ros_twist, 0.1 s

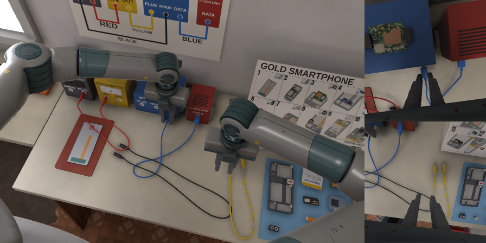R 465 -283 135, 0 0 -100, 0 -100 0, 25. L 636 -71 53, 0 0 -100, 0 -100 0, 16. Base. Camera 62 -233 985, 52 10 -85, 23 -97 2

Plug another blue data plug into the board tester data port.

right_twist: {linear: {x: 0.000, y: 0.000, z: 0.000}, angular: {x: 0.00, y: 0.00, z: 0.00}}
right_gripper: {position: 0.025}
left_twist: {linear: {x: 0.010, y: -0.003, z: 0.000}, angular: {x: 0.01, y: 0.00, z: 0.04}}
left_gripper: {position: 0.000}
cmd_vel: {linear: {x: 0.000, y: 0.000}, angular: {z: 0.00}}
